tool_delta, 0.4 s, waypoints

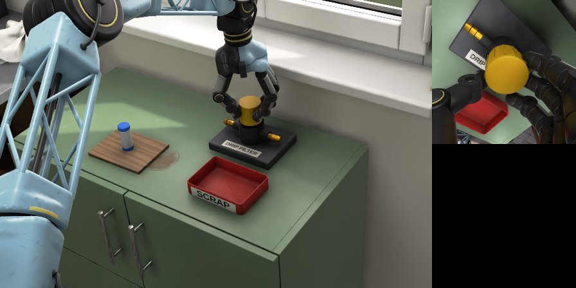R -8 897 1321, 6 100 0, 100 -6 3, 40, tips 0 -30 175, 30 31 178, 0 33 178, -30 14 174. Camera 1815, -6 60 80, 100 9 0

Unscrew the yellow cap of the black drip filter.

R502514500500505419485t500526490i500481495m500482495r500500499
